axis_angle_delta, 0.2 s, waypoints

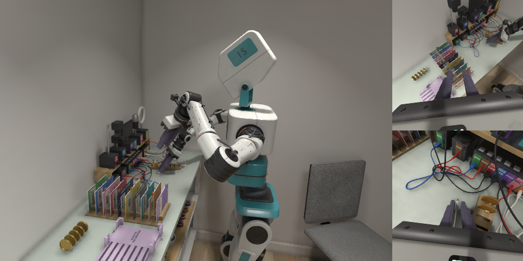R 531 -252 28, 52 26 -82, 45 -89 0, 20. L 408 212 370, 47 -33 -82, -57 -82 0, 30. Base. Camera 162 1278 767, 10 -95 -29, -99 -12 5

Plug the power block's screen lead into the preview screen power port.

right position: 0.0 0.0 -0.3; rotation: -0.64 -0.35 0.68 0.6
left position: 0.0 0.0 0.0
base: 0.0 0.0 0.0
